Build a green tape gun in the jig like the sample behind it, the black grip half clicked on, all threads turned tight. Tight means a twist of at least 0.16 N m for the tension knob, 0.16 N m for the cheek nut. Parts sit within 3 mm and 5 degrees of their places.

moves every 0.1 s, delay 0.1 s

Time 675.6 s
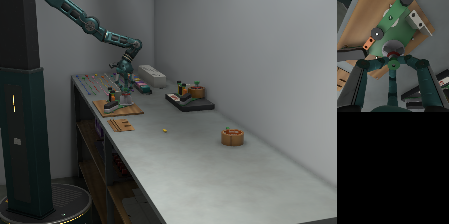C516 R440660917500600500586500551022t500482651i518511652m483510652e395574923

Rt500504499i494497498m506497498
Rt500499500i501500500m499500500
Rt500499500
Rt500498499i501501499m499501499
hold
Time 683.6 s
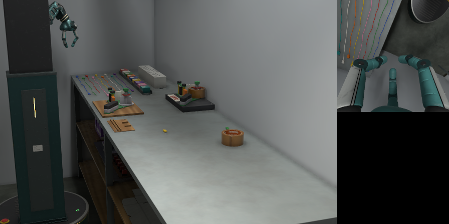C516 R341617999500600500403500476031t500476652i521512652m479512653e320570963

B458501491
B452501492
B446501494
B441502495
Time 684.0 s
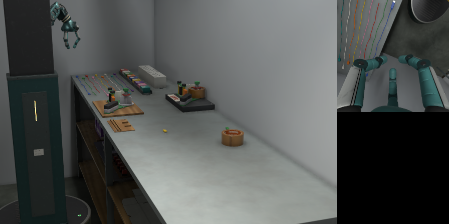C516 R348617999500600500403500476031t500476652i521512652m479512653e327570945

B437502496
B433502498
B430502500
B428502500
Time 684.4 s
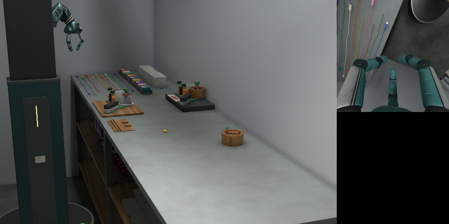C516 R358616991500600500403500477031t500476652i521512652m479512653e337570918

B426501501
B425501503
B425501503
B426501502
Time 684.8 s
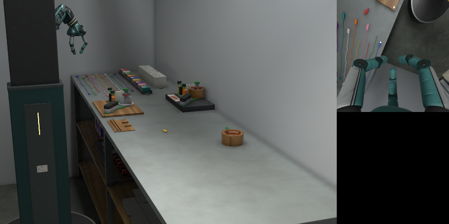C516 R368616961500600500403500477031t500476652i521512652m479512653e347570889

B427501503
B430501503
B433501503
B436500503
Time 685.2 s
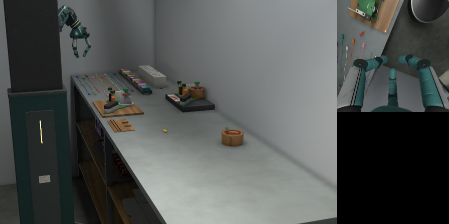C516 R378616932500600500403500477031t500476652i521512652m479512653e356570860

B440500503
B446500502
B451500500
B457500501
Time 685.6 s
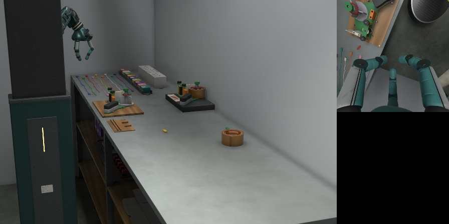C516 R385616909500600500403500477031t500476652i521512652m479512653e363570838

B464500500
B471500500
B478500500
B485500500
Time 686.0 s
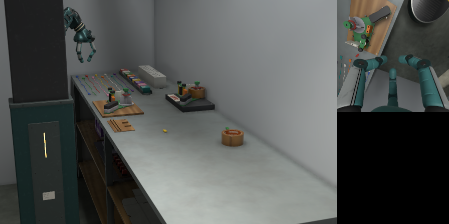C516 R389616896500600500403500477031t500476652i521512652m479512653e368570826

B493500500
B498500497
B501500491
B501500483
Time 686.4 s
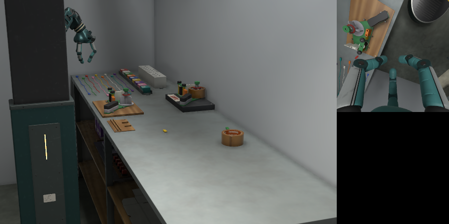C516 R390616893500600500403500477031t500476652i521512652m479512653e369570824

B502500476
R502499499 B502500470
B502500464
B502500457
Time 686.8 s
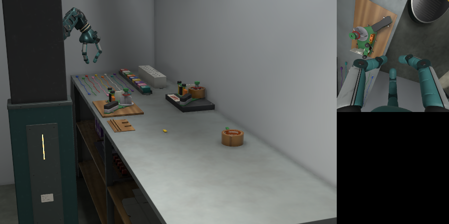C516 R401616892500600500401500484031t500476652i521512652m479512653e376570825

B503500451
B504500446
R501500500 B504500440
B504500435
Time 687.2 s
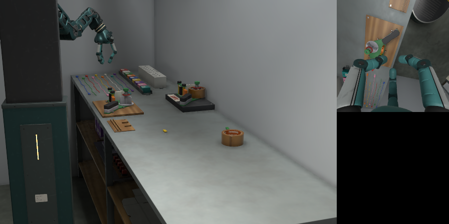C516 R423616887500600500400500498031t500476652i521512652m479512653e389570824

R501500499 B504500431
B505500427
B505500422
R500500500 B505500419
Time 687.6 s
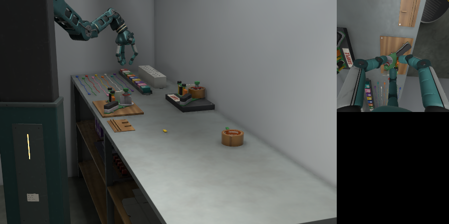C516 R453616875500600500402500519031t500476652i521512652m479512653e407570820

B505500416
B506500415
B506500412
B506500411
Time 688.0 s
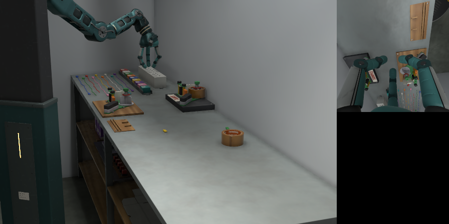C516 R483616853500600500409500542031t500476652i521512652m479512653e425570811

B506500411
B506500412
B506500411
B505500413
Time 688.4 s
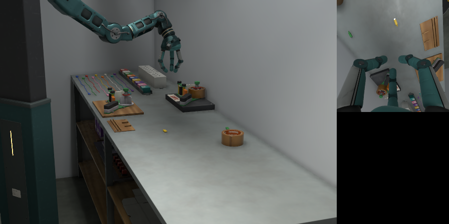C516 R509616823500600500423500563031t500476652i521512652m479512653e442570797

B505500415
B505500418
B506500421
B505500425
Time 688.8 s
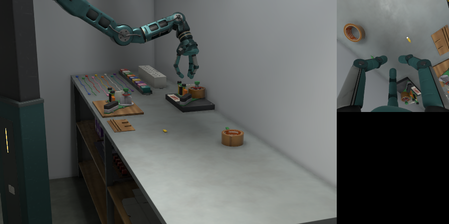C516 R525616788500600500440500580031t500476652i521512652m479512653e454570780

B505500429
B504500434
B504500439
B504500444
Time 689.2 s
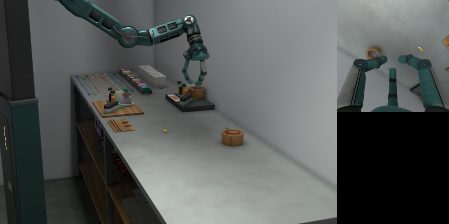C516 R532616758500600500458500591031t500476652i521512652m479512653e460570764

B504500451
R500500501 B503500457
R500500502 B503500463
B502500470
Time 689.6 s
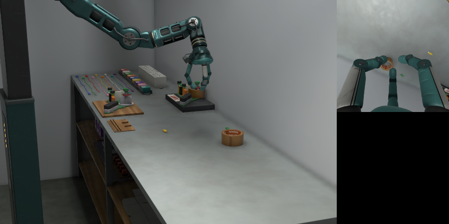C516 R533616737500600500471500596031t500476652i521512652m479512653e463570754

B502500477
B501501484
R500500501 B501501492
hold
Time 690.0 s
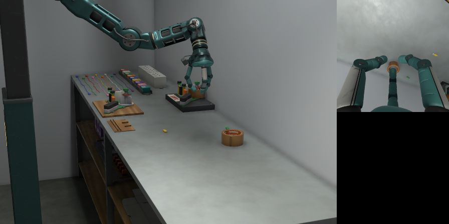C516 R532616727500600500477500597031t500476652i521512652m479512653e463570749

hold
hold
hold
hold
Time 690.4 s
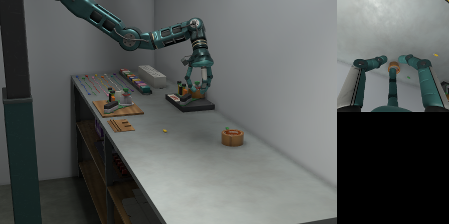C516 R532616727500600500477500597031t500476652i521512652m479512653e463570749

R500497500t500498500i502501500m498501500 B500500500
R500493500t500492500i507504500m493504500
R501488501t500487500i511506500m489507500
R501485502500499500500t500484500i514508500m486508500
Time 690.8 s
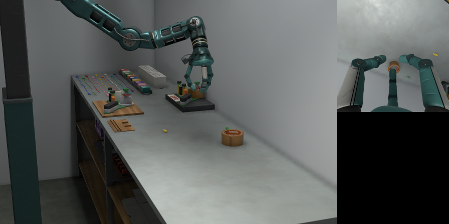C516 R532614727500600500477500597045t500468653i527515652m474515653e464569749

R502480503500498500500t500483500i515509500m484509500
R504477505500496499500t500483500i516509500m484509500
R507474507499494499500t500483500i516509500m484509500
R510472510499493499500t500487500i512507500m488507500
